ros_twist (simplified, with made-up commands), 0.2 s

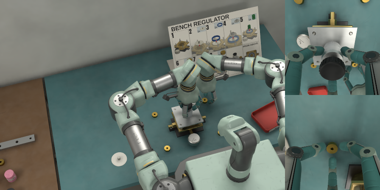R 577 -117 25, 0 0 -100, -87 49 0, 33, tips 0 -24 146, 22 12 147, -21 13 147. L 481 -1 117, 0 0 -100, 87 50 0, 38, tips 0 27 146, 24 -14 146, -23 -13 146. Base. Camera -473 340 1523, 61 -10 -79, -26 -96 -7

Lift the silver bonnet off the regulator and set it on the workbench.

right_twist: {linear: {x: -0.003, y: 0.002, z: 0.018}, angular: {x: 0.00, y: 0.00, z: 0.00}}
right_gripper: {position: 0.037}
right_thumb: {thumb_x: 0.000, thumb_y: -0.014, thumb_z: 0.005}
right_index: {index_x: 0.011, index_y: 0.005, index_z: 0.000}
right_middle: {middle_x: -0.013, middle_y: 0.005, middle_z: -0.001}
left_twist: {linear: {x: 0.000, y: 0.006, z: 0.123}, angular: {x: 0.00, y: 0.00, z: 0.00}}
left_gripper: {position: 0.023}
left_thumb: {thumb_x: 0.000, thumb_y: 0.000, thumb_z: 0.000}
left_index: {index_x: 0.000, index_y: 0.000, index_z: 0.000}
left_middle: {middle_x: 0.000, middle_y: 0.000, middle_z: 0.000}
cmd_vel: {linear: {x: 0.000, y: 0.000}, angular: {z: 0.00}}
